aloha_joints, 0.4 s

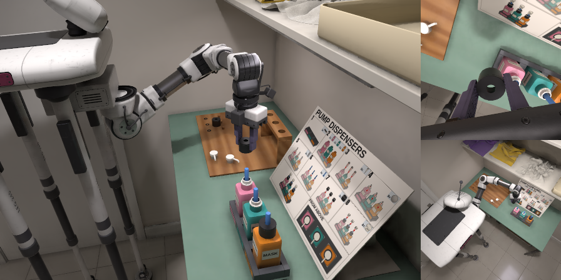R joints -21 114 74 102 62 99 -122, 606 -266 224, 0 0 -100, 59 -81 -1, 40. Torso joints 586. Base. Camera 406 -1011 703, 11 85 -52, 98 -17 -6
[-0.362, 1.997, 1.294, 1.774, 1.088, 1.736, -2.136, 0.36, 0.586, 0.000, 0.000, 0.000]

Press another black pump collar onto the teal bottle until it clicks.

[-0.052, 2.018, 1.371, 1.545, 1.118, 1.762, -2.208, 0.27, 0.585, 0.000, 0.000, 0.000]
